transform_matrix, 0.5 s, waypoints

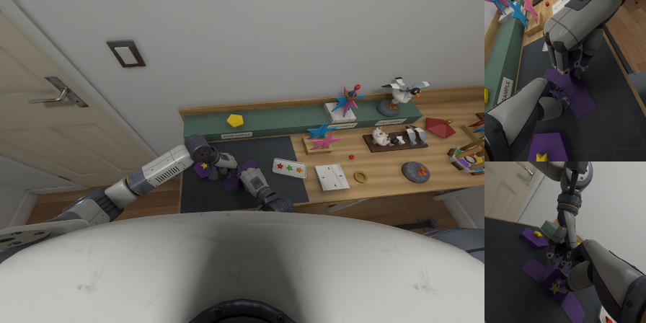R 359 2 53, 44 29 -85, 72 45 53, 5, tips 15 21 125, 20 42 64, 5 40 64, -10 37 59, -21 38 54. L 378 67 23, -20 13 -97, -38 90 20, 0, tips 26 -73 104, 14 -107 123, 5 -40 64, -10 -38 59, -21 -38 54. Base. Head 0 62. Camera 113 0 671, 46 0 -89, 0 -100 0
right matrix: -0.535 0.720 0.442 0.359 0.845 0.451 0.287 0.002 0.007 0.527 -0.850 0.053; gripper: 0.005; thumb: 0.015 0.021 0.125; index: 0.020 0.042 0.064; middle: 0.005 0.040 0.064; ring: -0.010 0.037 0.059; little: -0.021 0.038 0.054
left matrix: -0.904 -0.376 -0.203 0.378 -0.405 0.905 0.131 0.067 0.134 0.201 -0.970 0.023; gripper: 0.000; thumb: 0.026 -0.073 0.104; index: 0.014 -0.107 0.123; middle: 0.005 -0.040 0.064; ring: -0.010 -0.038 0.059; little: -0.021 -0.038 0.054
base: 0.000 0.000 0.000
head: 0.000 1.090

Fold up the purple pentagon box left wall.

right matrix: -0.633 0.674 0.381 0.327 0.774 0.536 0.336 -0.022 0.022 0.508 -0.861 0.063; gripper: 0.004; index: 0.020 0.041 0.064; ring: -0.010 0.037 0.060; little: -0.021 0.038 0.055
left matrix: -0.904 -0.372 -0.213 0.377 -0.406 0.902 0.147 0.068 0.137 0.219 -0.966 0.019; thumb: 0.027 -0.073 0.103; index: 0.016 -0.106 0.124; middle: 0.006 -0.040 0.064; little: -0.021 -0.037 0.055
